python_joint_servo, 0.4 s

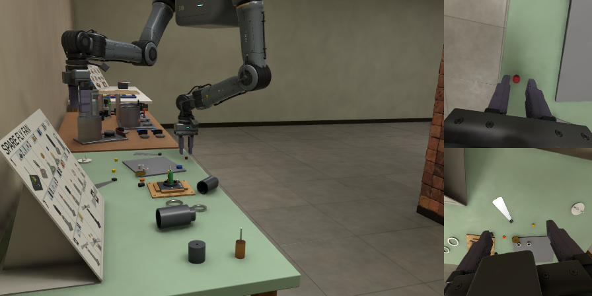R joints 29 -15 -24 68 0 -100 28, 541 22 259, 0 0 -100, 0 -100 0, 94. L joints -7 11 -79 87 18 -74 -48, 79 -46 37, 0 0 -100, 94 -34 0, 29. Torso joints 625. Base. Camera 960 1319 438, -60 -76 -23, -79 61 3
right.servo_j([0.507, -0.254, -0.426, 1.179, 0.003, -1.741, 0.489])
right.gripper.move(0.094)
left.servo_j([-0.123, 0.196, -1.387, 1.520, 0.321, -1.293, -0.840])
left.gripper.move(0.029)
torso.move(0.625)
base.move(0.000, 0.000, 0.000)

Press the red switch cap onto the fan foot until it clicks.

right.servo_j([0.506, -0.254, -0.427, 1.180, 0.003, -1.742, 0.490])
left.servo_j([-0.146, 0.169, -1.357, 1.437, 0.323, -1.225, -0.867])
